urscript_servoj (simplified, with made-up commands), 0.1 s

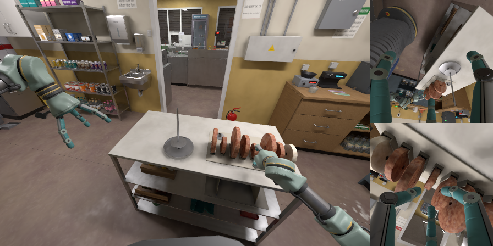R joints 18 48 -22 119 36 -94 -9, 553 -408 128, 76 -31 -57, 35 94 -4, 45, tips 0 -31 146, 27 15 147, -26 15 147. L joints 109 53 -98 70 -99 115 21, 544 351 333, -1 -37 -93, 76 60 -25, 142, tips 0 82 147, 71 -41 147, -71 -41 147. Torso joints 436. Base. Camera 113 -4 649, 82 -4 -57, -5 -100 0
right: servoj([0.3074, 0.8351, -0.3757, 2.0813, 0.6309, -1.6363, -0.1498])
right: rq_move(174)
right: set_thumb([0.000, -0.031, 0.146])
right: set_index([0.027, 0.015, 0.147])
right: set_middle([-0.026, 0.015, 0.147])
left: servoj([1.9079, 0.9206, -1.7169, 1.2164, -1.7214, 2.0105, 0.3729])
left: rq_move(0)
left: set_thumb([0.000, 0.082, 0.147])
left: set_index([0.071, -0.041, 0.147])
left: set_middle([-0.071, -0.041, 0.147])
set_torso([0.436])
set_base([0.000, 0.000, 0.0000])

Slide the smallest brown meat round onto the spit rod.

right: servoj([0.3752, 0.7985, -0.4328, 1.8802, 0.5486, -1.4483, -0.2444])
right: set_index([0.026, 0.016, 0.147])
right: set_middle([-0.026, 0.016, 0.147])
left: servoj([1.9076, 0.9199, -1.7171, 1.2152, -1.7213, 2.0108, 0.3721])
set_base([0.000, 0.000, 0.0001])
